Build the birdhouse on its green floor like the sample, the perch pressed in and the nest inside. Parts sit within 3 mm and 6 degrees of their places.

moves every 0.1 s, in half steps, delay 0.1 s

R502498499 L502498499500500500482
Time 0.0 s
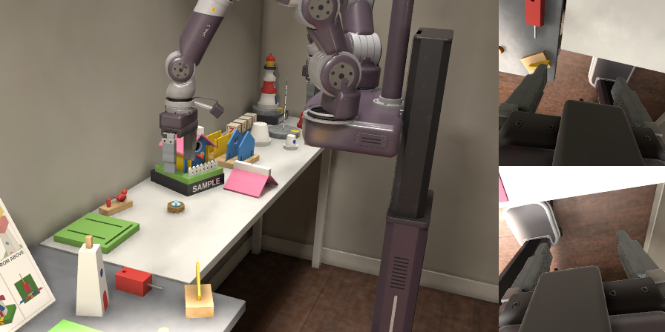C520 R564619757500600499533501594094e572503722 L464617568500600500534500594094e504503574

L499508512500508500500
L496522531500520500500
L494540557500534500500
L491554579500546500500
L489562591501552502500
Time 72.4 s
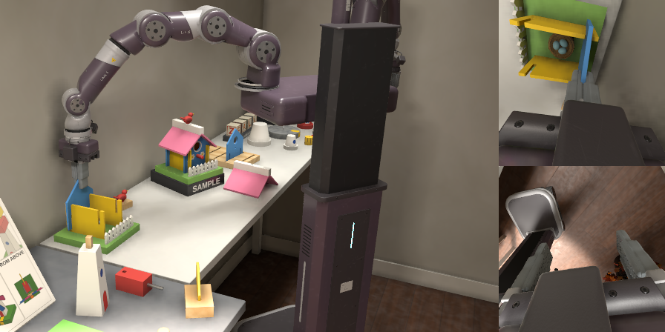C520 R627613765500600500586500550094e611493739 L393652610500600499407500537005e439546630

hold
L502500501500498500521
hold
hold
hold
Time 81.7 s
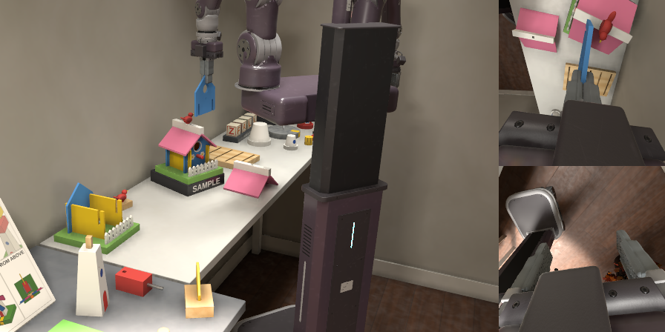C520 R627613765500600500586500550094e611493739 L468597712501600500414500551005e496488677

L449510393499502502500
L447510392497512501500
L446510394497522501500
L446510394497538501500
L448510394497554501500
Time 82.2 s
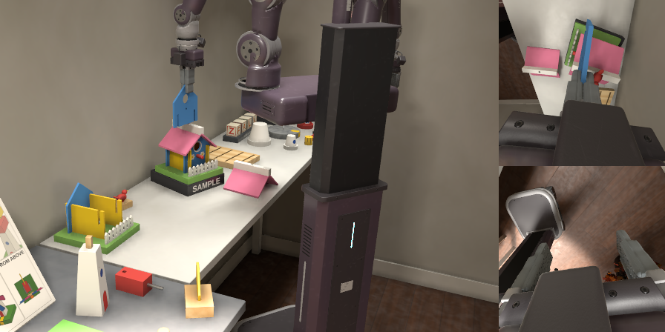C520 R627613765500600500586500550094e611493739 L456600688501600501418500558005e493487668

L448510394497572501500
L446510394499586502500
L446510394498598504500
L446510394497604503500
L447510392497606503500
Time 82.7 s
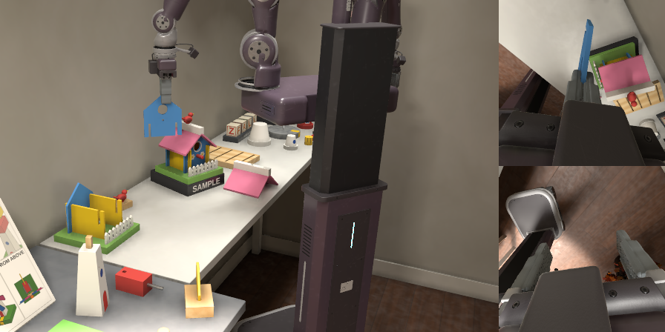C520 R627613765500600500586500550094e611493739 L441603658500600501480499598005e484489659

L449510393497606501500
L448510394497606501500
L446510394497606501500
L446510394499606502500
L448510394499608502500
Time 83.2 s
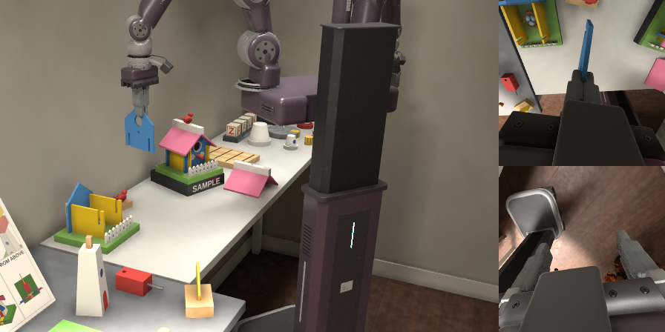C520 R627613765500600500586500550094e611493739 L430605634501600501560499580005e473495647

L447510392498608504500
L448514394498606504500
L450530400497600503500
L456550408497590501500
L466574430497570501500
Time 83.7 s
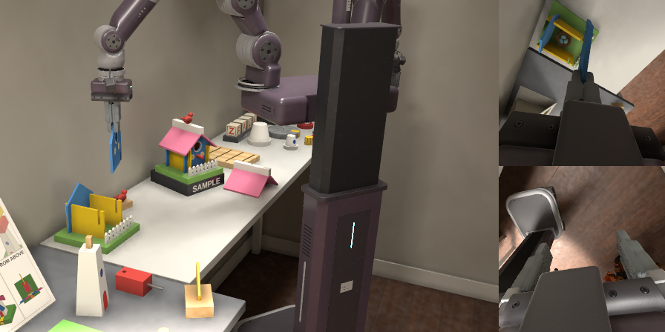C520 R627613765500600500586500550094e611493739 L417609608501600501600499500005e462506632

L477590451499548502500
L488584476498526504500
L497562492
L500532500497502501500
hold
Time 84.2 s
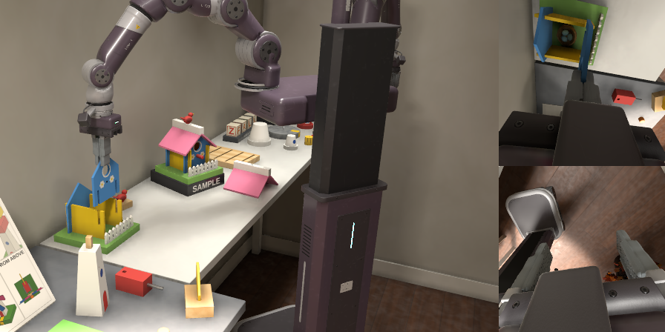C520 R627613765500600500586500550094e611493739 L411630596500600500593500463005e453523623

hold
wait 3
L503498503
hold
hold
hold
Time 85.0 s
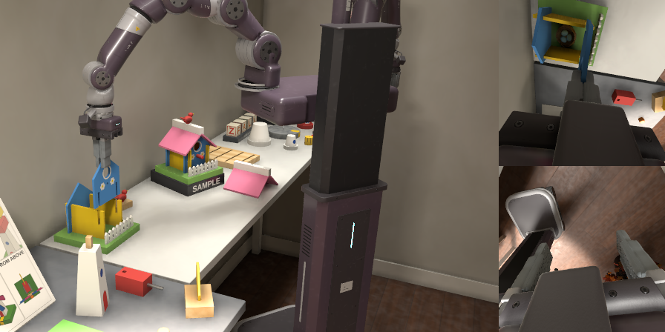C520 R627613765500600500586500550094e611493739 L412630597500600500593499463005e453523623

L502506501502500501500
L502514501
L502522501
L502528501
L502542501
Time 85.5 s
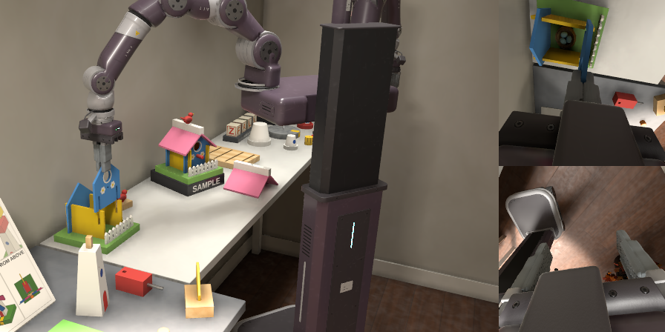C520 R627613765500600500586500550094e611493739 L412634597500600501593500463005e452525622

L501556503
L499562502
L502560501
L502552501
L502544501
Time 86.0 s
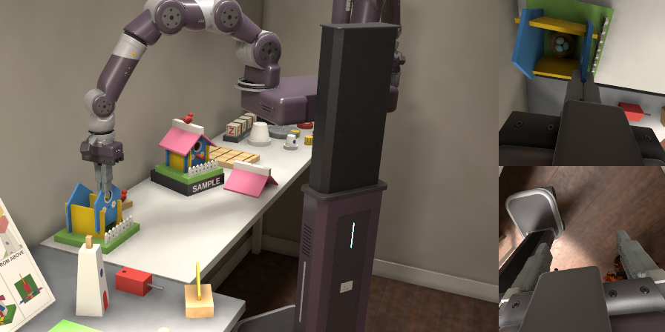C520 R627613765500600500586500550094e611493739 L412649597501600501593500462005e449536620

L501526503
hold
L502502501
hold
L502502501500500500521
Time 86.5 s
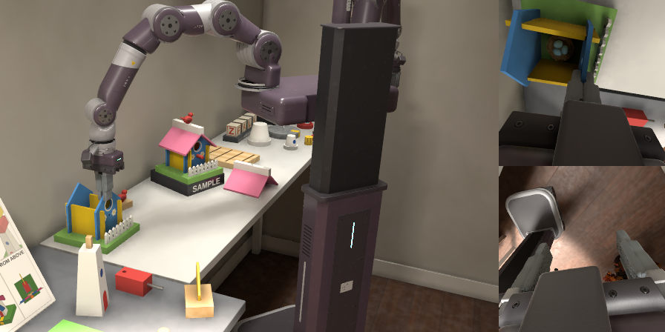C520 R627613765500600500586500550094e611493739 L412653597500600501593500462005e448541619

hold
hold
hold
L500492500
L502474501
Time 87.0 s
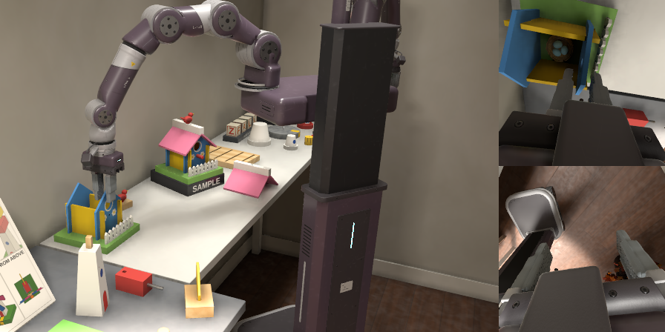C520 R627613765500600500586500550094e611493739 L412654597500600501593500462026e448541619

L501452503498500499496
L500426504497500501500
L499412513496500500500
L496430535488506502500
L492464562481510505500
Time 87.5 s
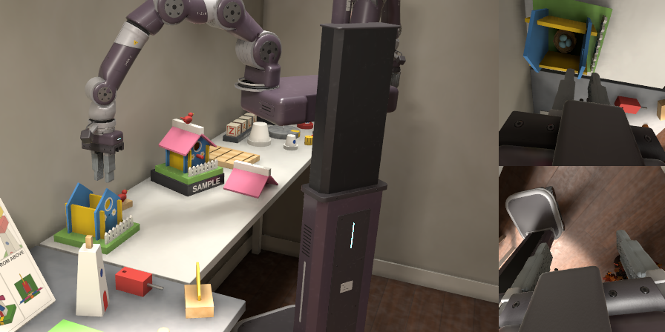C520 R627613765500600500586500550094e611493739 L411638598499600498593500462022e450530622

L488510575475512507500
Re498500499 L486546576475512509500e472514564
L486568576477512510500
L486572576478512512500
L486570576477512514500
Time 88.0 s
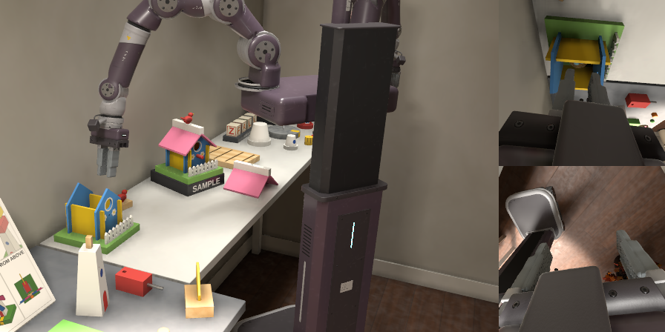C520 R627613765500600500586500550094e611493739 L408644615492597479588497454022e446528638

L487568575479512515500
L487566573480512518500
L485562567482512518500
L488550556485510515500
L491534537489508511500
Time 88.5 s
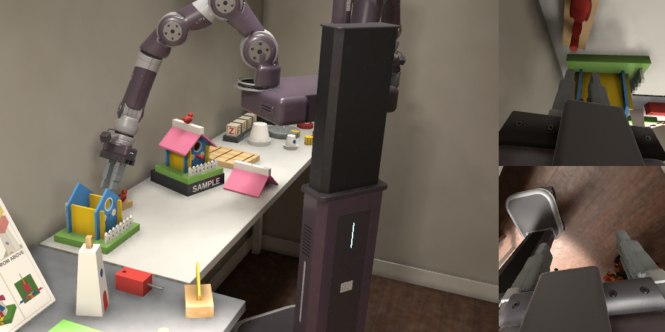C520 R627613765500600500586500550094e611493739 L404662635477590463583499444022e450549657

L496518520
hold
hold
hold
hold
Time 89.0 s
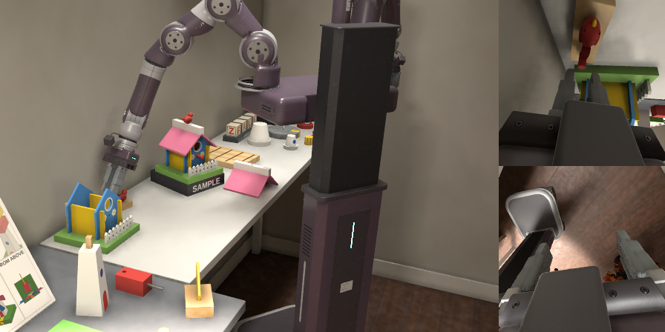C520 R627613765500600500586500550094e611493739 L403667640471587460581500442022e452555662

hold
L499498497
hold
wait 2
L498516499
L498534499
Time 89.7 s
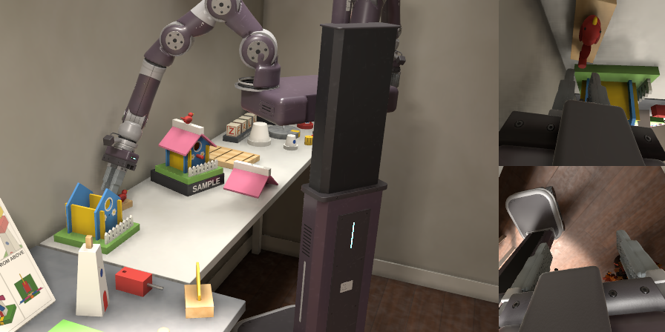C520 R627613765500600500586500550094e611493739 L403667640471587460581500442022e452555662

L498540499
L500534500
L500520500499498502500
hold
hold
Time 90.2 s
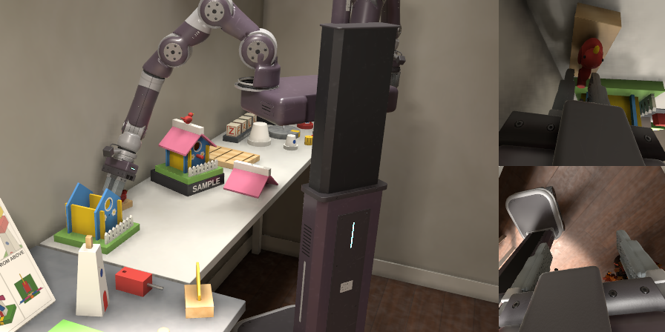C520 R627613765500600500586500550094e611493739 L402675640471587459582500442022e451563662

L503498499500502500478
hold
hold
hold
hold
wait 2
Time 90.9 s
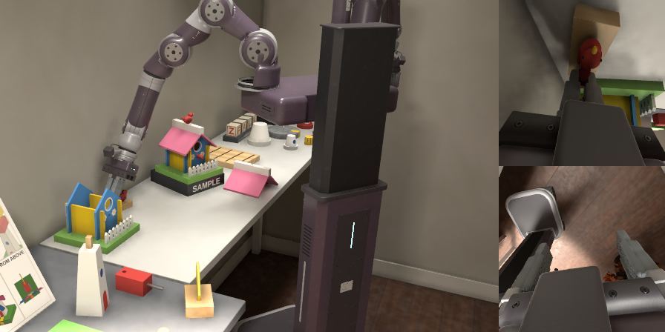C520 R627613765500600500586500550094e611493739 L403675640471587459581500442010e451564662

Le512506498
Re499502497 Le522514498
Re502500501 L500498500e527516498
L500482500504500500500
L501458503510500502500
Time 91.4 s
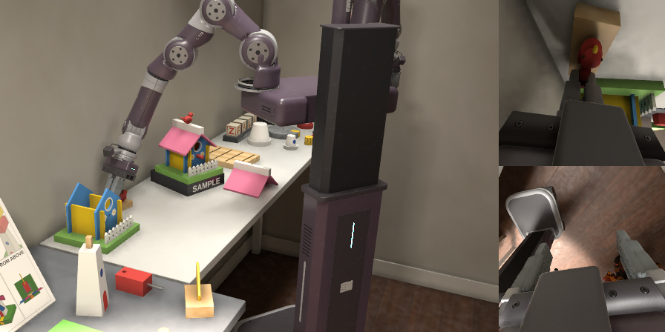C520 R627613765500600500586500550094e611494738 L403675640471587459581500442010e455566662

L505428509524504504500
L511406520540508503500
L528396533547508502500
L543398544542506498500
L562412554531504493500
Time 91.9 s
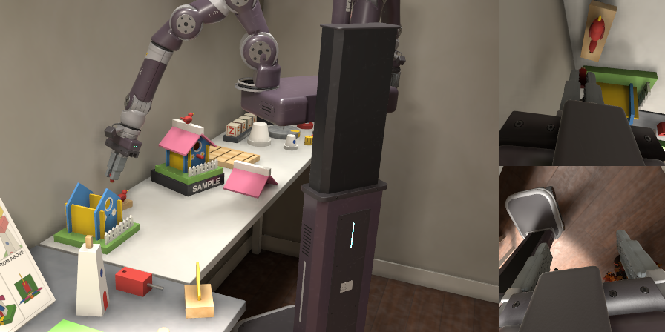C520 R627613765500600500586500550094e611493739 L405657644467593483578516440010e459543656

L577428564522502489500
L586440570513502488500
L590448571510502487500
L592450570508502486500
L593450569507500483500
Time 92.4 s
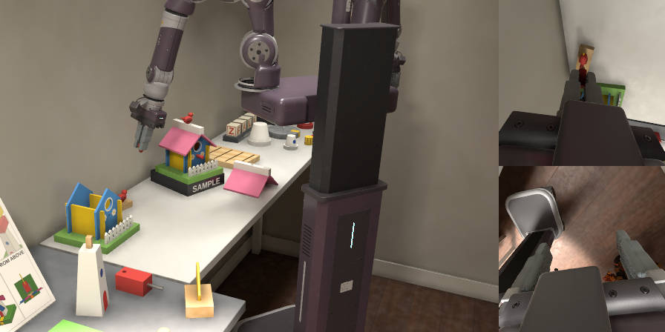C520 R627613765500600500586500550094e611493739 L426637661474597500579521442010e466518659

L591450568507500483500
L591452568504502484500
L591452568504502484500
L591452568502500484500
L575462555502500486500
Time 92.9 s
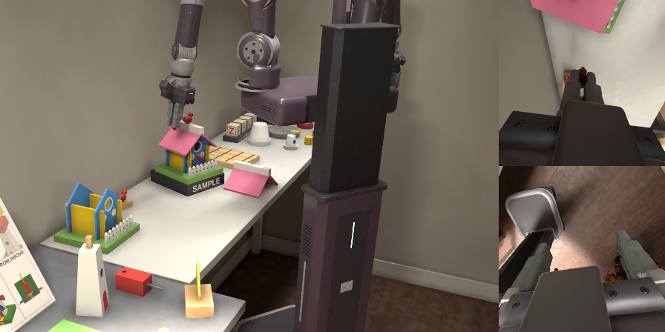C520 R627613765500600500586500550094e611493739 L449623679486599504581513442010e474501670

L554474537502500490500
L539482527501500492500
L532484522500500494500
L531486519500500496500
L537482526500500496500
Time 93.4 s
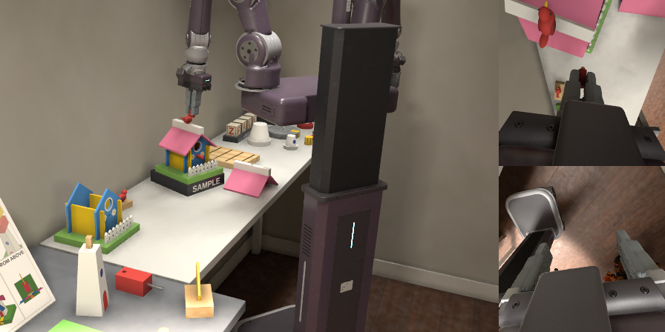C520 R627613765500600500586500550094e611493739 L461617688493600504581508442010e477492678

Re500500500 L560472542497500490500e559482509
L575470555496500488500e578484506
L583484556497500486500e570496507
Re498500495 L562498543500502489500e532504517
Re502500501 L524510516e505510513
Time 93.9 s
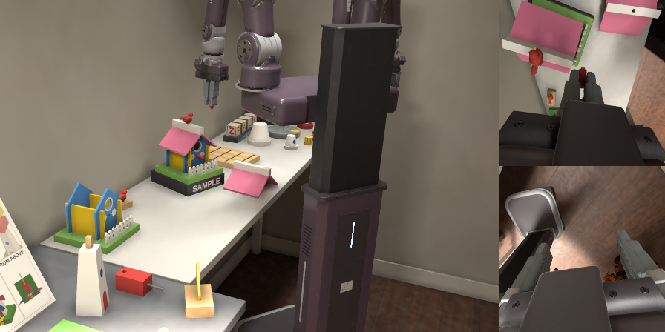C520 R627613765500600500586500550094e611494738 L475612699498600500582501442010e490488681

hold
hold
hold
hold
hold
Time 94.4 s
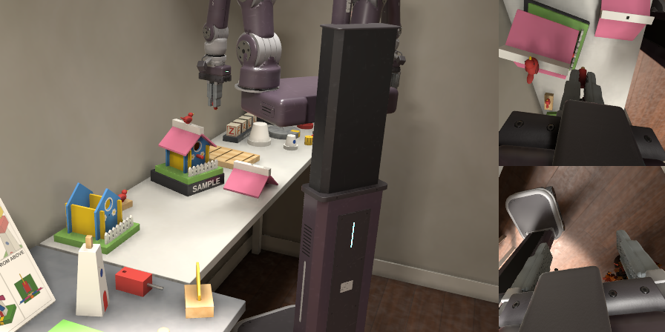C520 R627613765500600500586500550094e611494738 L477613700500600500582500442010e491490683

B500501502
B500503508
B499506517
B499509526
B498513535
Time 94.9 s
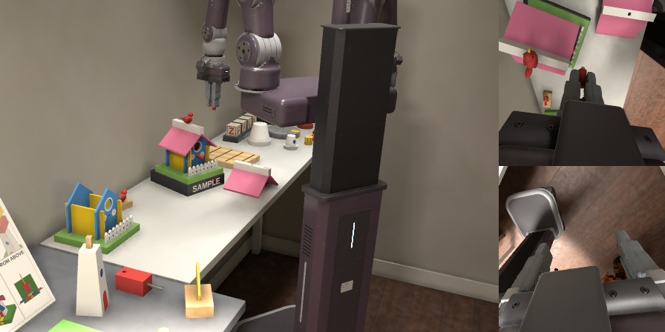C520 R623613767500600500585500553094e608494739 L475613697500600500583500445010e489490681

B498516543
B497519550
B497521557
B496523563
B496525569
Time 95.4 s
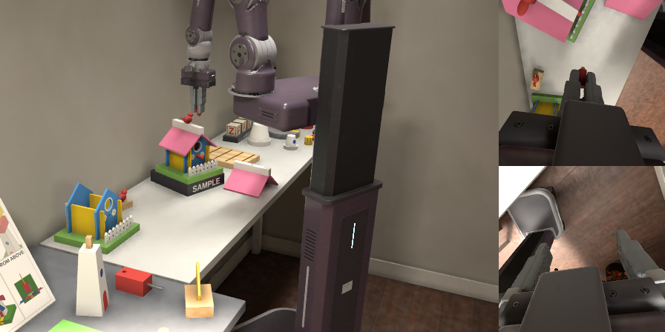C520 R598613770500600500574500567094e590494740 L464613676500600500592500460010e482490664

B495527574
B495528579
B495530583
B495531585
B494531585
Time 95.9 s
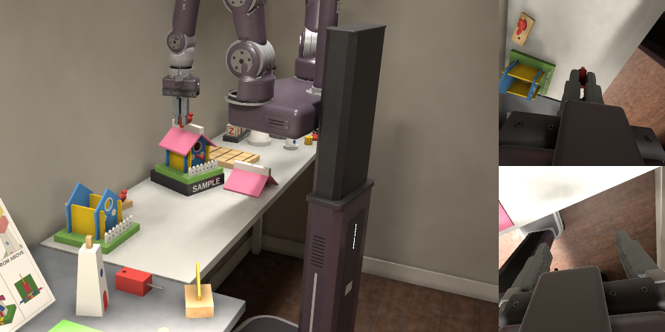C520 R558613767500600500553500585094e560494737 L456613640500600500599500487010e476490634

B494531586
B494531586
B494531585
B494530583
B495529580
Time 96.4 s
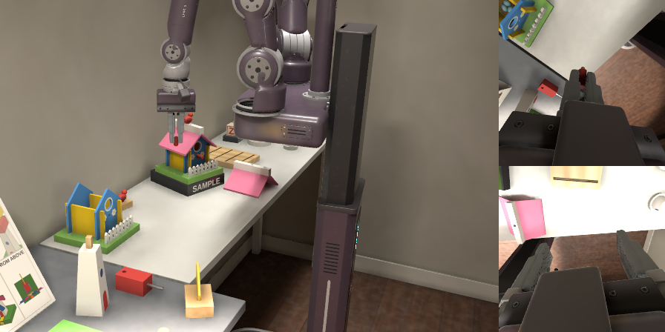C520 R517613751500600500524500597094e528494722 L458613598500600500598500518010e480490599

B496527576
B496526571
B496524566
B496522559
B497519553
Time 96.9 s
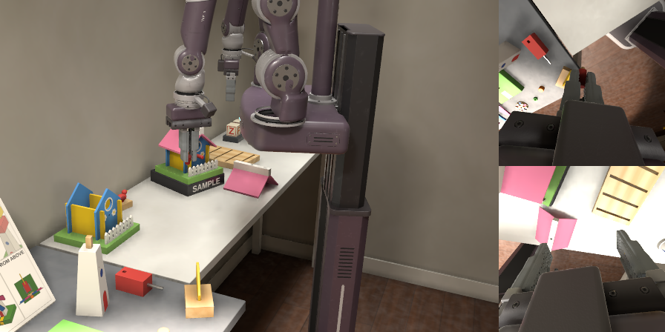C520 R487613728500600500498500600094e505494702 L470613565500600500590500543010e491490571

B498516545
B498513537
B498510528
B499508520
B500504512
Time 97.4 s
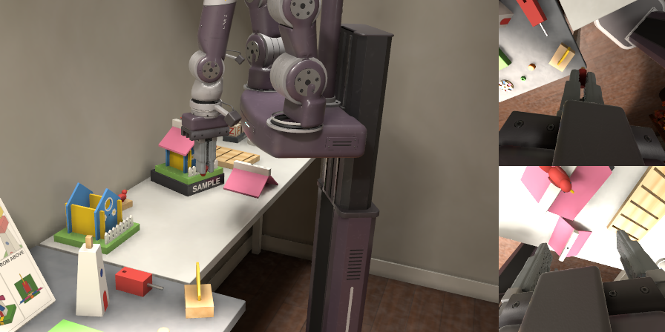C520 R475613713500600500484500599094e494494689 L480613549500600500584500555010e501490556

hold
hold
hold
hold
hold
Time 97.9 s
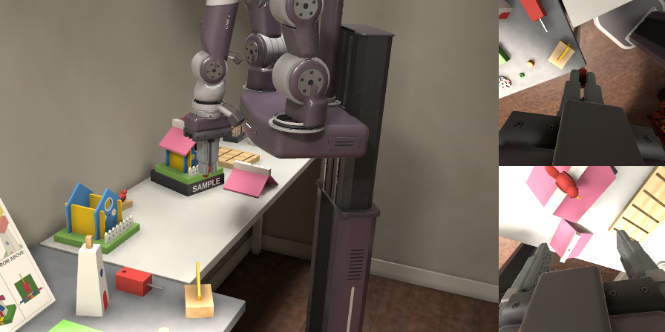C520 R473613712500600500483500599094e493494687 L481613548500600500583500556010e503490555

hold
R491488482500502500460 L488514508498496508500
R479480463500506500460e500494486 L471528519495492518500e484522511
R470486447500508500460 L459536529497488524500
R466502439500508500479 L455538531499488526500
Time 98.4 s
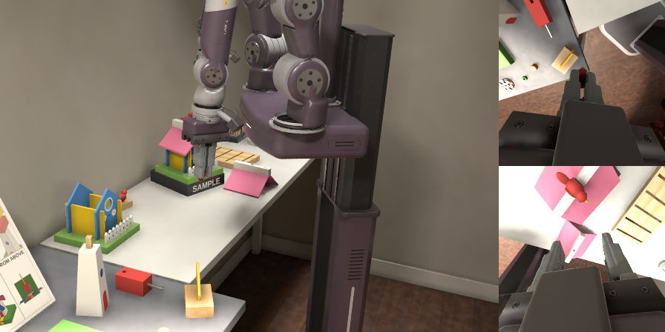C520 R471611708500600500485500599055e493492684 L479616550494600498581506558010e500492555

R464510437500508500500 L455538533501488526500
R470510445498506500500 L461532527501490524500
R479510459498504502500 L473526521503492518500
R483508469498504502500 L477518519504494514500
R487508472498504502500 L481516517504494512500
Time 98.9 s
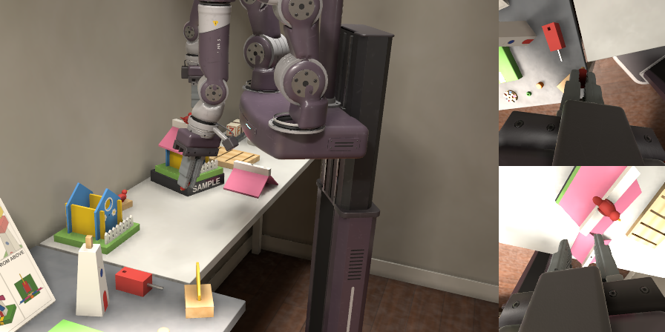C520 R463613694500600501491499600034e487492678 L468626557474597497572521566010e493501559

R487508472500504500500 L482516515504496512500
R485508470500504500500 L482518513504496514500
R483506469500504502500 L484516513504496514500
R475512455498506502500 L469526521507492518500
R460522429498510500500 L449544538513488530500
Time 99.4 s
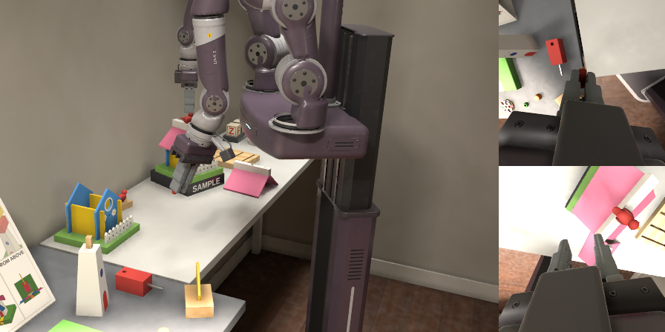C520 R459615687500600501495499600034e483494675 L462630561463593499566527570010e487507562

R445528406498512500500 L432560550519486539500
R439532398498514502500 L428564556523486543500
R441532396498514502500 L428562556527486543500
R443530396498514502500 L430560556531488541500
R443530396498514502500 L434560558533490535500
